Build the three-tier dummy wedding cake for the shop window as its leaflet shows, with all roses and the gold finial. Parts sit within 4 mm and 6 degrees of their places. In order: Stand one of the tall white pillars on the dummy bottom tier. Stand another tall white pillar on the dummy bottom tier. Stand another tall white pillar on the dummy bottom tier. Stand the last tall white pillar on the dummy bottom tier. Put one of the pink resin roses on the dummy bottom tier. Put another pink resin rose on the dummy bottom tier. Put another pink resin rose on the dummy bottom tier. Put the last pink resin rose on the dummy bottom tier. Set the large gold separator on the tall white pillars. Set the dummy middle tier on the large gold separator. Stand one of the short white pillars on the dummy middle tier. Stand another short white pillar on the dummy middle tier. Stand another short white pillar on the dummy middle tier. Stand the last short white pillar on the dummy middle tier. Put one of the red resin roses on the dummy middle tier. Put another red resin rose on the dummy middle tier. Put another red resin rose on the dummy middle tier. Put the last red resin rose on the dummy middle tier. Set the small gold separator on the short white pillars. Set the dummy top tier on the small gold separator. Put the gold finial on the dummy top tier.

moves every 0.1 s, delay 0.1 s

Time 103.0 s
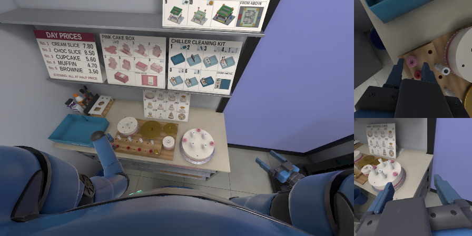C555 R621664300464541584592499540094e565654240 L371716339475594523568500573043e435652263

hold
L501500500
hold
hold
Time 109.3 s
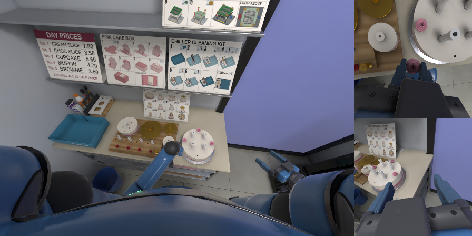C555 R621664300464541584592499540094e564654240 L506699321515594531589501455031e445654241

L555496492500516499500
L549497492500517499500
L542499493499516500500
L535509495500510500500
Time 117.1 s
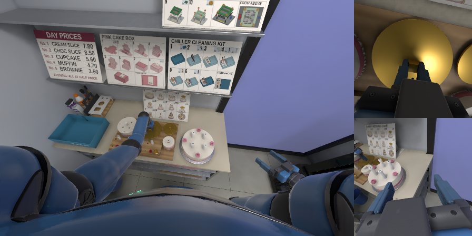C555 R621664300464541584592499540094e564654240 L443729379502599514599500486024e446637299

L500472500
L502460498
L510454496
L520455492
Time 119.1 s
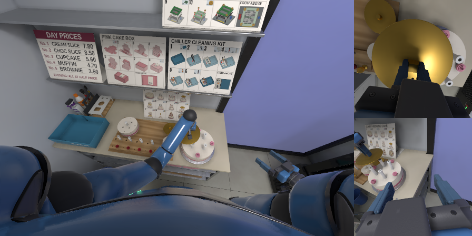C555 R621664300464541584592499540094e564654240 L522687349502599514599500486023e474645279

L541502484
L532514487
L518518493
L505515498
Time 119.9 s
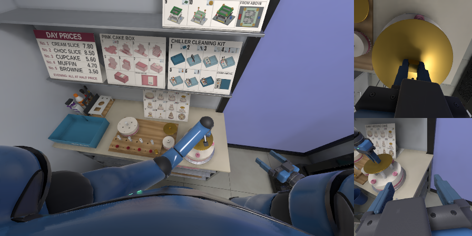C555 R621664300464541584592499540094e565654240 L542692341502599513599500487023e483641279

L500500500
L500502499
L500504499
L500505499
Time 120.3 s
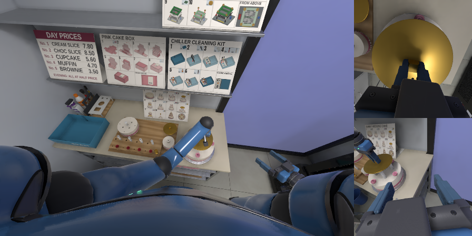C555 R621664300464541584592500540094e564654240 L542692341502599513599500486023e483641279

L500505500
L499505500
L500505500
L500505500
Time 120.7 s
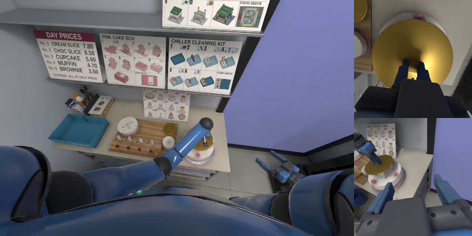C555 R621664300464541584592499540094e564654240 L542695341502599513599500486023e483641278

L500503500
hold
hold
L499501499500500500513
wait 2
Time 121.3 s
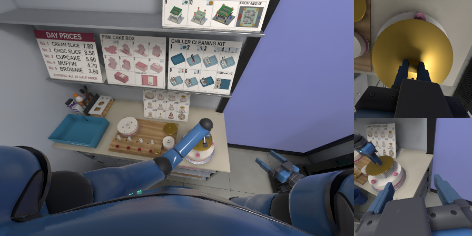C555 R621664300464541584592499540094e564654240 L542696341502599514599500486023e483641279

hold
hold
L500500500
L500498500
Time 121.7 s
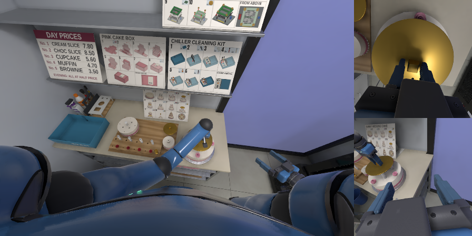C555 R621664300464541584592500540094e564654240 L542696341502599513599500486037e483641278

L500492500
L499482501
L494470502
L484465504500500500497
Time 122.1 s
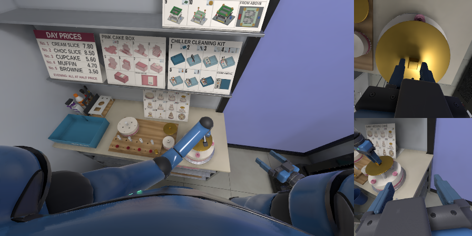C555 R621664300464541584592500540094e564654240 L541691342502599513599500486037e483641278

L468476509501500500500
L454489513502500500500
L447499515502500500500
L446504516502500500500
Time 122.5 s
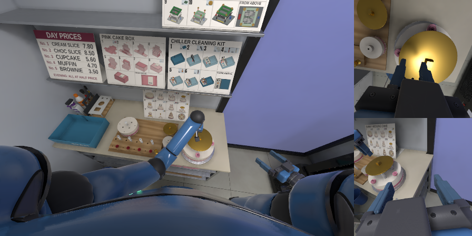C555 R621664300464540584592500540094e564654240 L526682346503599516599500486034e476644278

L447505516502500500500
L447505515503500500500
L447505515
L448505515502500501500
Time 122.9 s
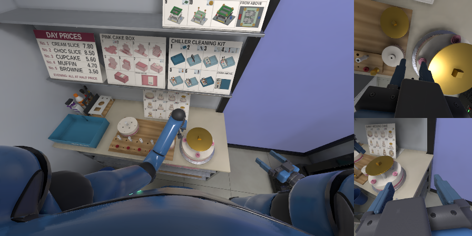C555 R621664300464541584592499540094e564654240 L502684353503598519599499486034e465648274

L448505515502500501500
L447505515503500500500
L447504516
L447504515502499500500
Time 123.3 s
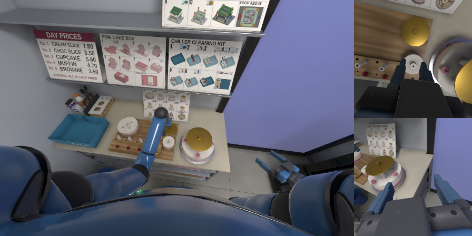C555 R621664300464541584592500540094e564654240 L479687359504597522599499486034e457650272

L447504515503499500500
L447505515503500500500
L448505515
L448504515502500501500
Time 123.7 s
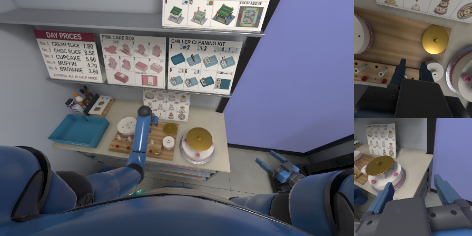C555 R621664300464540584592499540094e564654240 L456689366504597525599499486034e450650273

L448504516503500501500
L447505515503500500500
L447504515502500500500
L448504515502500500500
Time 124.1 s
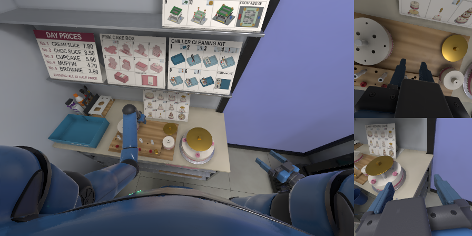C555 R621664300464541584592500540094e564654240 L432691373505596529599499486034e444649278

L448504515503500500500
L447504515
L447504515502499500500
L451508514503500500500
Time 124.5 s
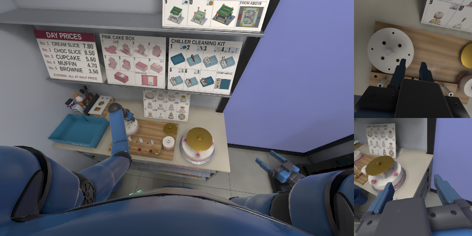C555 R621664300464540584592499540094e564654240 L409693380505595531599499485034e435644285

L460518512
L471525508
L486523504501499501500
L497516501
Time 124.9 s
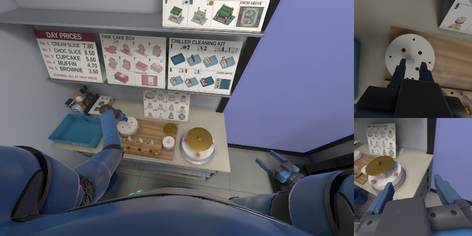C555 R621664300464541584592499540094e565654240 L393701384506594533599499485034e426638293

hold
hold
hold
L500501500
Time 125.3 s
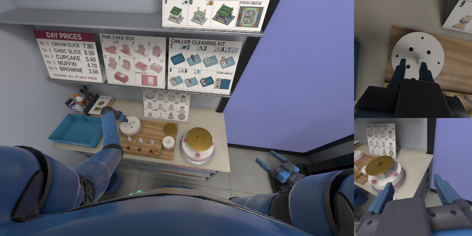C555 R621664300464541584592500540094e564654240 L393704384505594534599500486034e425638293

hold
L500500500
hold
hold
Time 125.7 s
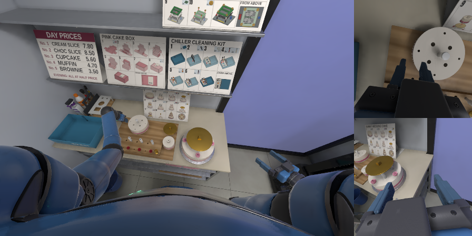C555 R621664300464541584592499540094e565654240 L393704384505594534599500486034e425638293

L506497501500501500500
L513494503500503500500
L525490506500505500500
L535488509500507500500
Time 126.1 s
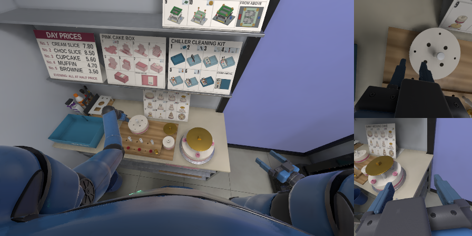C555 R621664300464541584592499540094e565654240 L397702385506594534599500483034e426638293

L538494509500508500500
L535502508500507500500
L521509505500504500500
L507511502
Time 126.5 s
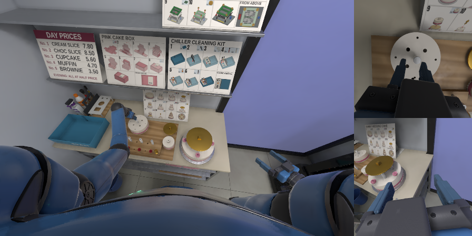C555 R621664300464541584592500540094e564654240 L412701389509594533596501473034e432639294

L501507501500501499500
hold
hold
L500500499
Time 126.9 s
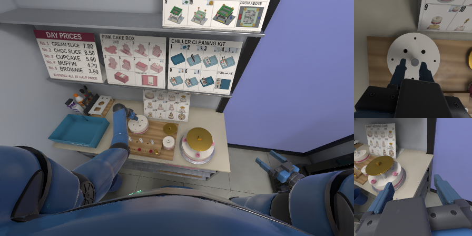C555 R621664300464541584592499540094e565654240 L413704389510594533596500472034e433638295

L501501499
L503504500
L505509501
L504516501
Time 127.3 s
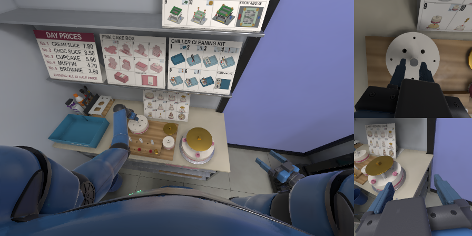C555 R621664300464541584592500540094e564654240 L414705389510594533596500472034e432639295

L502520501
L500518500
L500512500
L500506500
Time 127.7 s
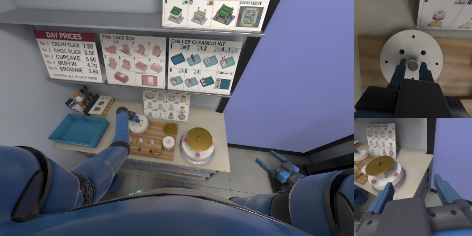C555 R621664300464541584592499540094e564654240 L415713389510594533596500472034e433637296

hold
hold
L500499499500500500467
L500500500
hold
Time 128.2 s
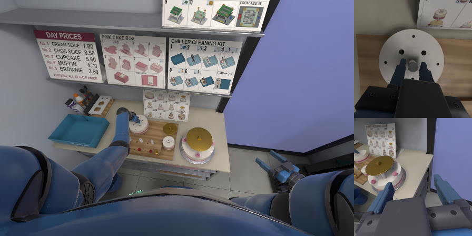C555 R621664300464541584592499540094e564654240 L415714390510594533596500472034e432637297

hold
hold
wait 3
L500493500
L501485499
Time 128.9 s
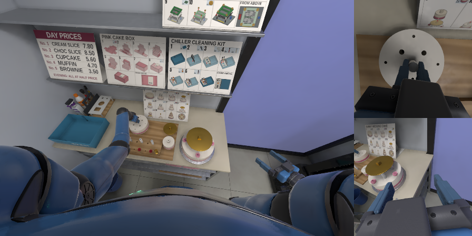C555 R621664300464541584592499540094e564654240 L415714390510594533596500472021e432637297

L505471499
L512461495
L526463489
L539470485
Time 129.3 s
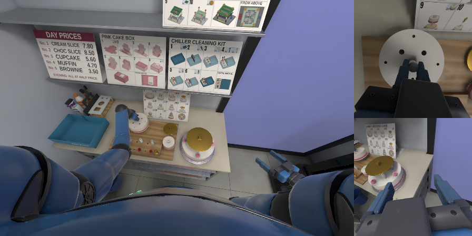C555 R621664300464541584592499540094e565654239 L418703388510594532596500472021e435640293

L547478482
L549482482
L550485481500499500500
L550484481
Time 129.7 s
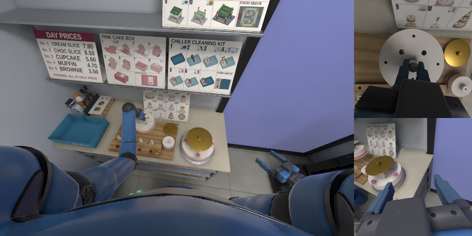C555 R621664300464541584592499540094e564654240 L436693381509594533596500472021e443646283

L550484481
L549484481
L549484481
L550484481
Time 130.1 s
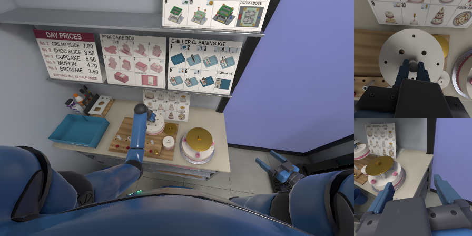C555 R621664300464541584592499540094e565654240 L457687373508594533596501473021e450649276

L550484481
L549484481
L549484482
L549484481
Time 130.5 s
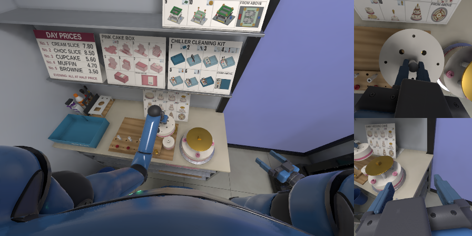C555 R621664300464541584592500540094e564654240 L479680365508594533596501473021e455650272

L549484481500500499500
L549484481
L549484481
L549484481
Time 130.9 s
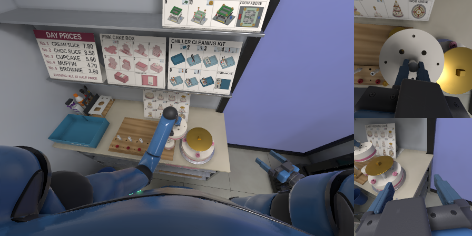C555 R621664300464541584592499540094e564654240 L501674357509594533596500473021e462650272

L549483482
L548484481
L548484481
L547486481
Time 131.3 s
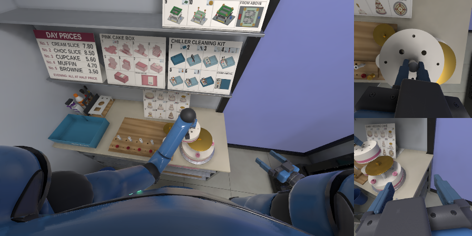C555 R621664300464541584592499540094e564654240 L522668349509594533596500473021e471647274

L541499484
L532512487500499500500
L518516492
L506513497
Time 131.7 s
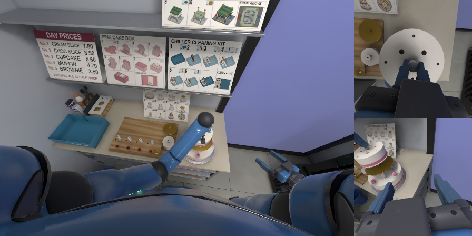C555 R621664300464541584592500540094e564654240 L540667342508594533597501474021e480644274

L499507500
hold
L499499500
hold
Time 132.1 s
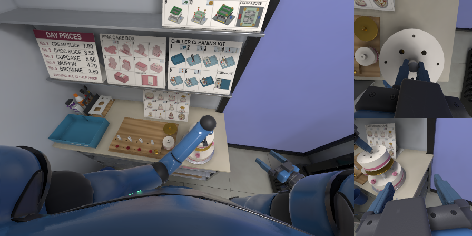C555 R621664300464541584592499540094e564654240 L542672341508594533597500474021e480644273

L500499499
L500501499
L499503498499500500500
L499504498
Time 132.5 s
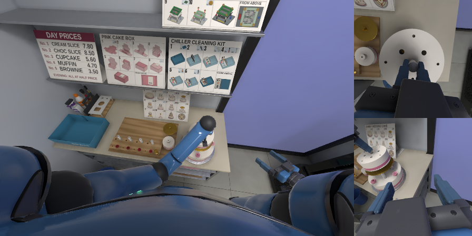C555 R621664300464541584592500540094e564654240 L542672341508594533597500474021e480644273

L499504499
L500504500
L500504500
L500504499
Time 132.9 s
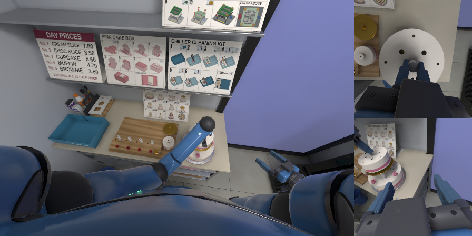C555 R621664300464541584592499540094e564654240 L542675341508595532597500474021e480645273

L500503499
L500503499
L499504500
L499503500
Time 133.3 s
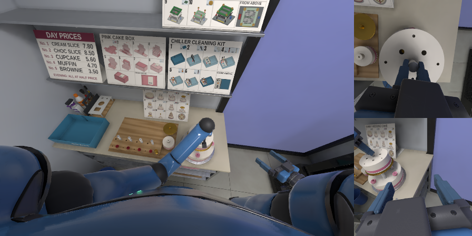C555 R621664300464541584592500540094e564654240 L542677341508595532597500474021e479645272

hold
L500500499
hold
L500499500
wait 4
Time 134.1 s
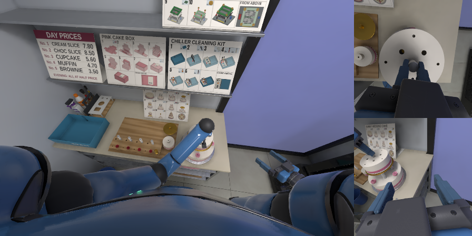C555 R621664300464541584592499540094e564654240 L542678341508594532597500474021e479645272

hold
hold
hold
hold
L500500500500500500513
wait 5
L500498499
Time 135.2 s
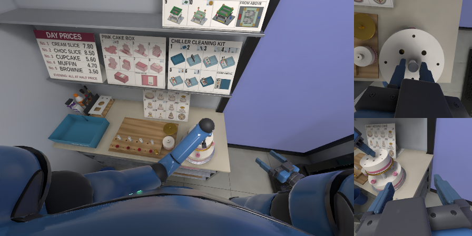C555 R621664300464541584592499540094e564654240 L542678341508594532597500474034e479645272

L500492499
L498483500
L493471500
L484467500500500500497
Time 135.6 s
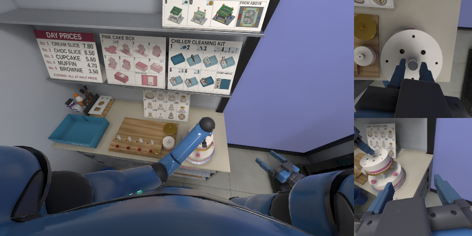C555 R621664300464541584592499540094e564654240 L542674341508594532597500474034e480645273

L466485501500499500500
L452506501
L446517501500498500500
L446520502
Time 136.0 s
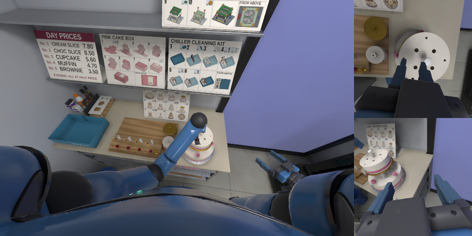C555 R621664300464540584592500540094e564654240 L528667341509594532597500475031e473647271

L447521502500498500500
L448521502
L449522501501498501500
L449522501
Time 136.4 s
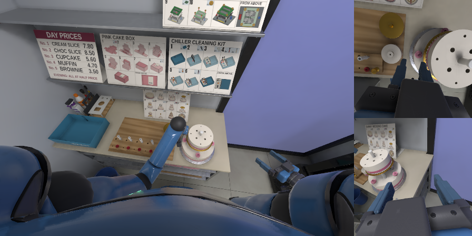C555 R621664300464541584592499540094e565654240 L505676342508594532597499477031e460652262

L448521501500498501500
L447521501500498500500
L448521502
L448521502501498501500
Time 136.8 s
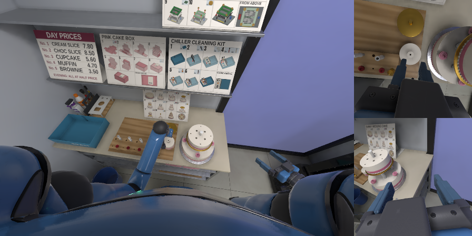C555 R621664300464540584592500540094e564654240 L482686343507594533598499480031e451654252

L448522502
L452525501500498501500
L462531501
L474533501
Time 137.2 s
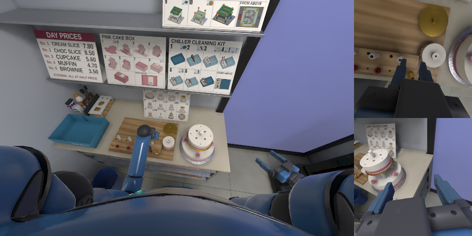C555 R621664300464541584592499540094e564654240 L460696343506594533598500482031e449655246

L487527501
L496517500
L500507500
L500502500
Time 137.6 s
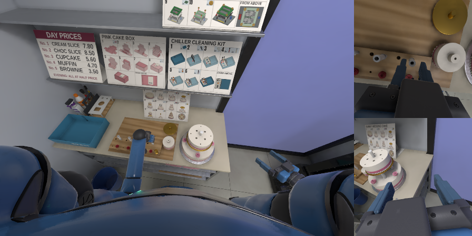C555 R621664300464541584592499540094e565654240 L452708344506594533598500483031e449654244

hold
hold
L500504500
L500509499
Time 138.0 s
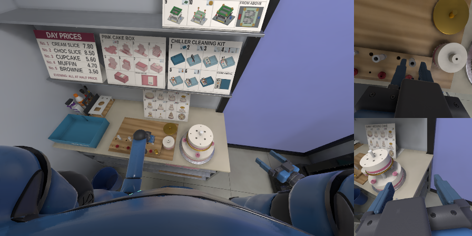C555 R621664300464541584592499540094e564654240 L452708344506594533598500483031e448654244

L500515499
L500519500
L500516500
L500511500
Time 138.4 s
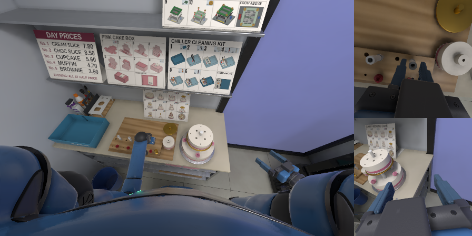C555 R621664300464541584592499540094e564654240 L452715344506594533598500483031e449655244

hold
L500501500
hold
L500500500501500500469
hold
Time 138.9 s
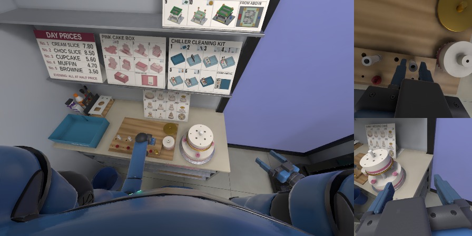C555 R621664300464541584592499540094e564654240 L452718344506594533598500483031e449655244

hold
hold
hold
hold
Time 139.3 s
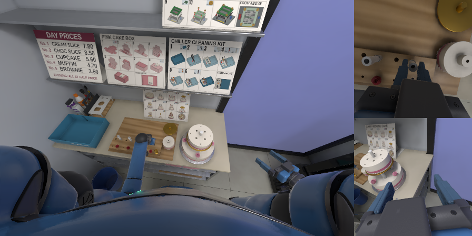C555 R621664300464541584592499540094e564654240 L452718344506594534598500483018e448654244

hold
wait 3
L500493500
L500484500
L501472500
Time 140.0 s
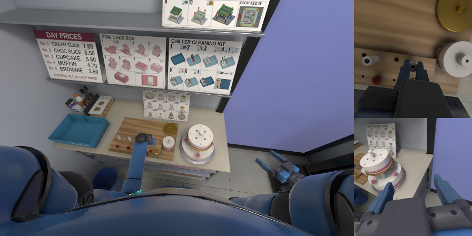C555 R621664300464541584592499540094e564654240 L452716344506594534598500483018e449654244

L504461500
L516456500499501500500
L528457501499502500500
L540464502500504500500
